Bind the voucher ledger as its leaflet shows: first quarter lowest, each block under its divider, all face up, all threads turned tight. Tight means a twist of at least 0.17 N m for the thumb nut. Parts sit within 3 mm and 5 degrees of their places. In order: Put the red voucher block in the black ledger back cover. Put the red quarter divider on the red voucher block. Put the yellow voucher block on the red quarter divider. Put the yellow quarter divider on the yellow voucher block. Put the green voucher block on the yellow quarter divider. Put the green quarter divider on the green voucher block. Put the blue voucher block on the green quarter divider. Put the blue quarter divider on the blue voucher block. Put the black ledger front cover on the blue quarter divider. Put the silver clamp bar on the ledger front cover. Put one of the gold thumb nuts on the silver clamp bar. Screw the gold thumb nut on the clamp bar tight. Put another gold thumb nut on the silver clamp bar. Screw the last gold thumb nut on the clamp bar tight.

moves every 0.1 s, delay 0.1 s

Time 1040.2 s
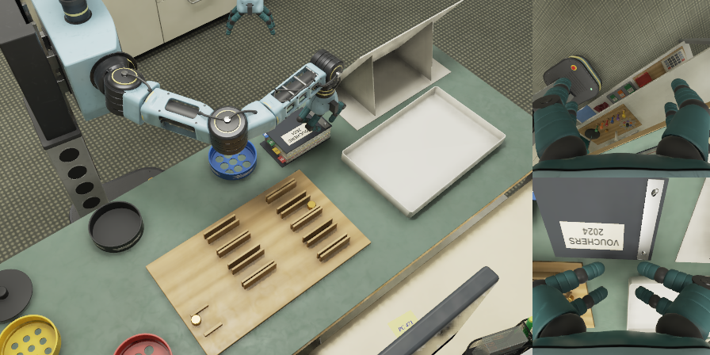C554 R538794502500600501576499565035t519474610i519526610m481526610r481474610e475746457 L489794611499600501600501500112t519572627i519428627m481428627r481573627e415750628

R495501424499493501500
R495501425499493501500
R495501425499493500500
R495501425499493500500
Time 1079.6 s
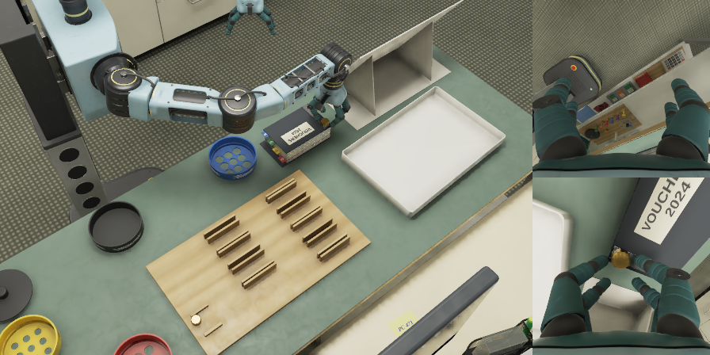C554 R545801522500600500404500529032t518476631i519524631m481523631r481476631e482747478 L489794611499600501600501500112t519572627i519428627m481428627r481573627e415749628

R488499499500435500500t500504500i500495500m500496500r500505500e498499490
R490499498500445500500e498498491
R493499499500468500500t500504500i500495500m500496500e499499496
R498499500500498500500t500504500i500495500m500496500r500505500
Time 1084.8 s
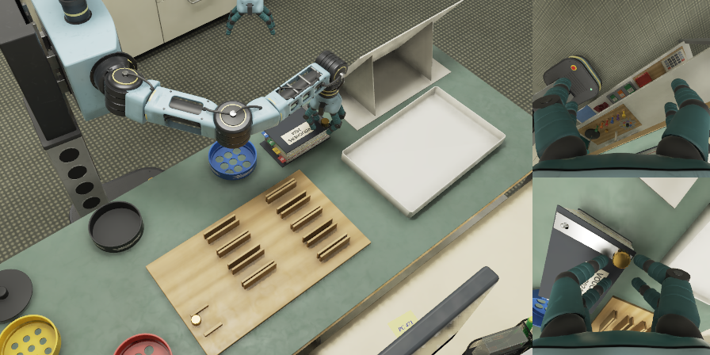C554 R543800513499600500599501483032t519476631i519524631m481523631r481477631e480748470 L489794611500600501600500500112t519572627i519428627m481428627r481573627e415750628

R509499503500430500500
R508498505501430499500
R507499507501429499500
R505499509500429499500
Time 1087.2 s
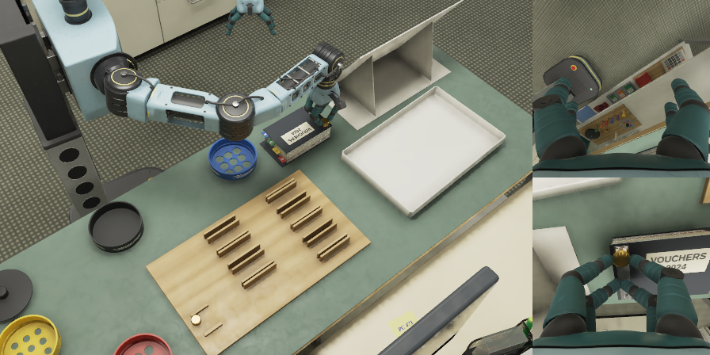C554 R542800522500600500409500458017t519484630i519517631m481504627r481494627e481747475 L489794611500600501600500500112t519572627i519428627m481428627r481573627e415750628

R508502502500561500500t500523489i500465480m500480487r500521487e502499515
R509503500500569500500e502499515
R509504498500573500500t500522489r500520487
R509504496500573500500
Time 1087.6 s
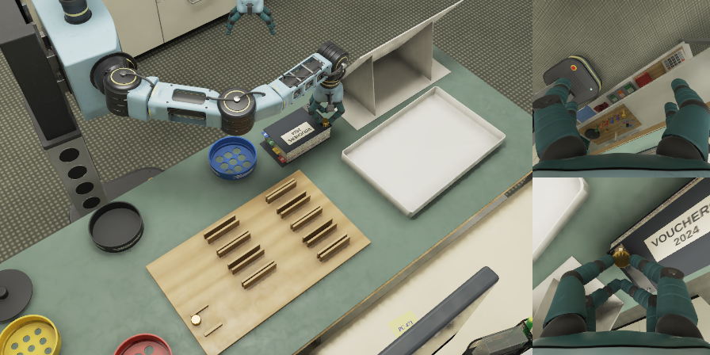C554 R545800522500600500402500520017t519484630i519517631m481504627r481494627e482746479 L489794611500600501600500500112t519572627i519428627m481428627r481573627e415750628

R508504494500574500500
R506504492500574500500t500524489i500465480m500479486r500522486
R504503490500574500500t500525488i500463478m500477484r500523484
R501503489499574500500t500526487i500463477m500477483r500524483e500500498
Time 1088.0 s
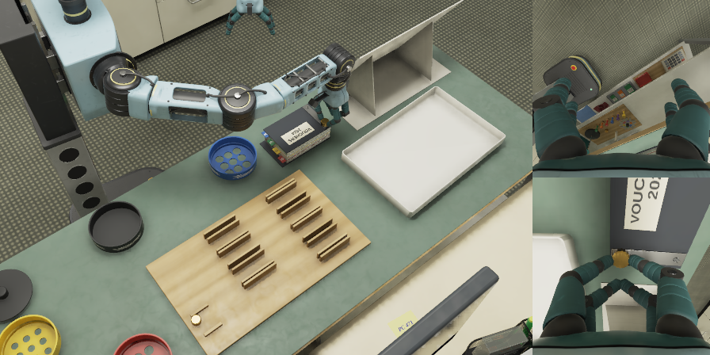C554 R548801520499600500462500592017t518483630i519517631m481504627r481494627e482747481 L489794611500600501600500500112t519572627i519428627m481428627r481573627e415750627

R499503489499574500500
R496503489499574500500
R494503490500574499500
R492503491500574499500
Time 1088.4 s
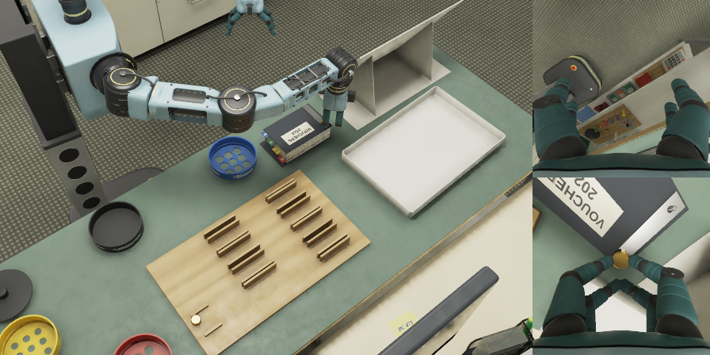C554 R548801516499600500546500589017t518483630i519517631m481504627r481494627e482747478 L489794611500600501600500500112t519572627i519428627m481428627r481573627e415750627

R490503493500574500500i500462476m500476483r500525483
R488503495500573500500e497503485
R487503497500573500500
R487503499499574500500
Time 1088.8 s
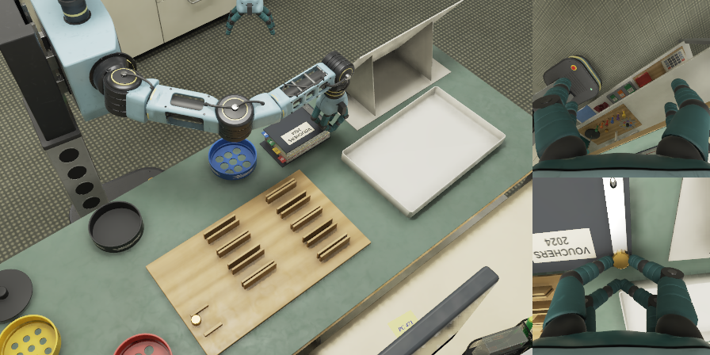C554 R546801513500600501594500534017t518483630i519516630m481504627r481494627e480748472 L489794611500600501600500500112t519572627i519428627m481428627r481573627e415750627

R487503502499574501500
R487503504500574501500
R488503506500572500500e499504496
R490503507500563500500e500501498
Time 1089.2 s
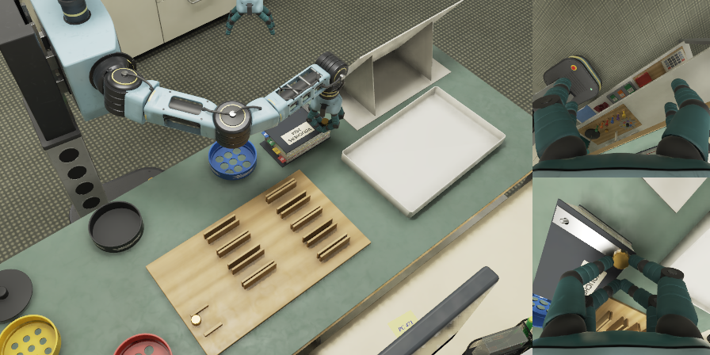C554 R541801514500600501581500442017t517483630i519517631m481504627r481494627e479750468 L489794611500600501600500500112t519572627i519428627m481428627r481573627e415750627

R492503507499551501500
R495503505500532501500
hold
hold
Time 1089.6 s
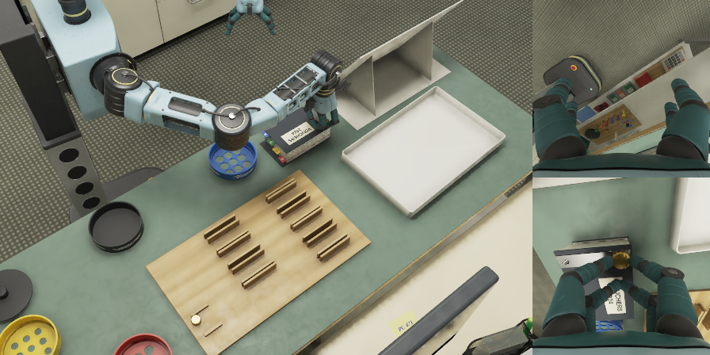C554 R540801516501600500548500412017t517484630i519517631m481504627r481494627e479750468 L489794611500600501600500500112t519572627i519428627m481428627r481573627e415750627

Ri499462476
Ri499461476
Ri498461476
Rt501514495i499478491m500487493r500513493
Rt500501500i500500499m500501500r500501500
R498501500499494501500t500498500i500502500m500502500r500498500
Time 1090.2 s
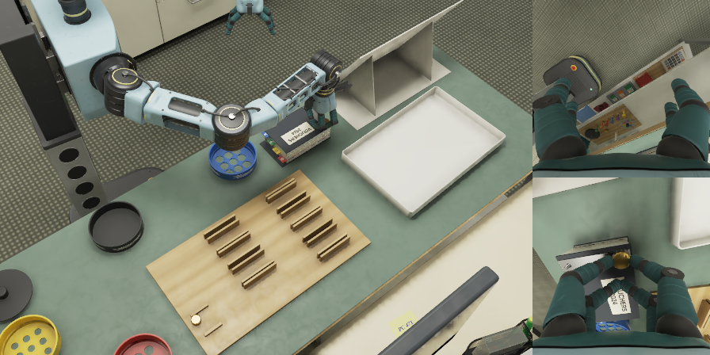C554 R540801516501600501546500411019t517483630i519518631m481505627r481493627e479750468 L489794611500600501600500500112t519572627i519428627m481428627r481573627e415750627

R499496497499483501500t500496500i500503500m500504500r500496500
R501493495500466500500t500493500i500505500m500511501r500490501
R503493494500451500500t501493501i500505500m500513503r500488503
R505496494500441500500t501497501i500503500m500513503r500489503
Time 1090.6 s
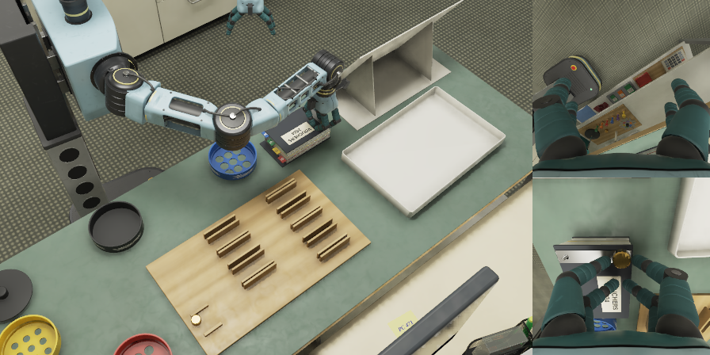C554 R541800514500600500572500430031t518477631i519523631m481514628r481485629e479749468 L489794611500600501600500500112t519572627i519428627m481428627r481573627e415750628

R507498495500436500500r500492502
R508499497500440500500t500511500i500489500m500498501r500502501
R507499499500448500500t500511500m500497501r500503501
R504499500500463499500t500506500i500495500
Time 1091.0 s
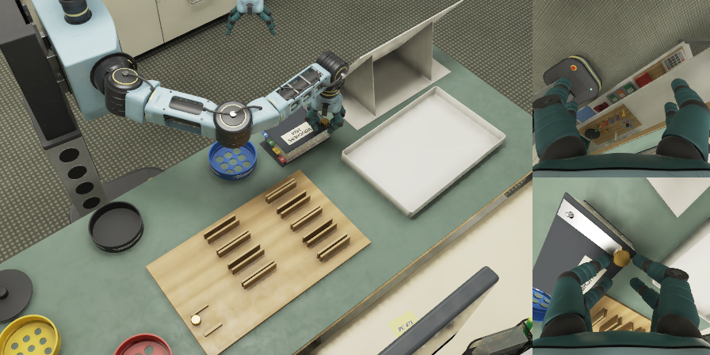C554 R543800513499600500600501493021t518482632i519519632m481518631r481481631e480749470 L489794611500600501600500500112t519572627i519428627m481428627r481573627e415750628

R501499500500479499500t500500499i500501499m500496500r500504500
Rt500503499i500496499m500499500r500501500
Rt500513495i500480493m500484494r500516494
R497499500500507500500t500523490i500465483m500471484r500529484e501496501
